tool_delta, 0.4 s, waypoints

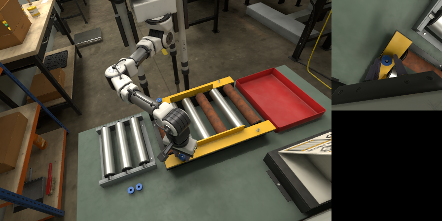R -32 654 315, 0 100 0, -88 0 47, 35. Base. Camera 768, -11 76 64, 99 15 0

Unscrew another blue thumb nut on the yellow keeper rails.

R500500501500500614500
